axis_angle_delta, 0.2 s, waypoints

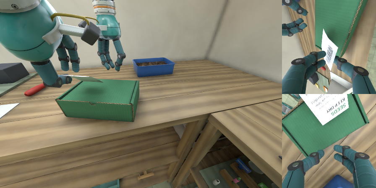R 563 -66 135, -2 1 -100, 83 55 -1, 22, tips 0 -20 146, 12 19 147, -12 19 146. L 457 51 164, 62 5 -78, -76 27 -59, 14, tips 0 16 146, 12 -15 147, -12 -15 147. Base. Head -21 34. Camera 191 -32 250, 77 -30 -56, -36 -93 0

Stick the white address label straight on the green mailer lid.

right position: 0.1 0.0 -0.1; rotation: -0.26 -0.66 -0.71 0.7; gripper: 2.2; thumb: 0.0 -0.1 -0.1; index: 0.0 0.0 0.1; middle: 0.0 0.0 0.0
left position: 0.6 -3.2 -0.2; rotation: -0.66 -0.48 -0.58 0.1; gripper: 1.5; thumb: 0.0 0.0 0.0; index: 0.0 0.0 0.0; middle: 0.0 0.0 0.0
base: 0.0 0.0 0.0
